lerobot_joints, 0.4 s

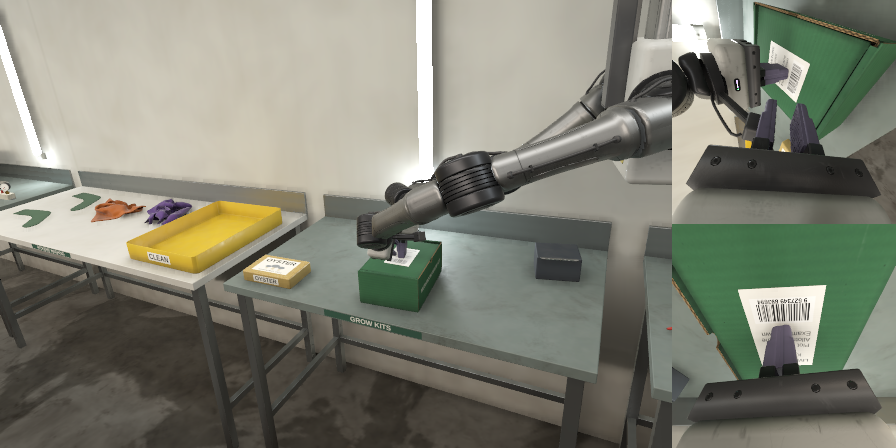R joints 48 0 -48 54 33 -91 -54, 601 -25 117, 1 0 -100, 100 3 1, 0. L joints 77 27 -113 63 -20 44 -12, 608 86 184, -3 -80 -60, 6 59 -80, 20. Torso joints 490. Base. Camera 300 1194 710, 36 -86 -36, -93 -35 -9
{"right_j1.pos": 47.8, "right_j2.pos": -0.5, "right_j3.pos": -47.8, "right_j4.pos": 54.3, "right_j5.pos": 32.8, "right_j6.pos": -90.6, "right_j7.pos": -54.3, "right_grip.pos": 0, "left_j1.pos": 76.7, "left_j2.pos": 26.5, "left_j3.pos": -113.2, "left_j4.pos": 63.3, "left_j5.pos": -20.0, "left_j6.pos": 43.8, "left_j7.pos": -11.6, "left_grip.pos": 22, "t1.pos": 489.5, "forward.pos": 0.0, "left.pos": 0.0, "turn_left.pos": 0.0}

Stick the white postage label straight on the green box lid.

{"right_j1.pos": 49.5, "right_j2.pos": -4.1, "right_j3.pos": -48.2, "right_j4.pos": 50.2, "right_j5.pos": 32.3, "right_j6.pos": -89.7, "right_j7.pos": -53.6, "right_grip.pos": 0, "left_j1.pos": 79.1, "left_j2.pos": 28.9, "left_j3.pos": -115.0, "left_j4.pos": 65.3, "left_j5.pos": -18.1, "left_j6.pos": 44.9, "left_j7.pos": -12.5, "left_grip.pos": 28, "t1.pos": 489.4, "forward.pos": 0.1, "left.pos": -0.1, "turn_left.pos": 0.0}
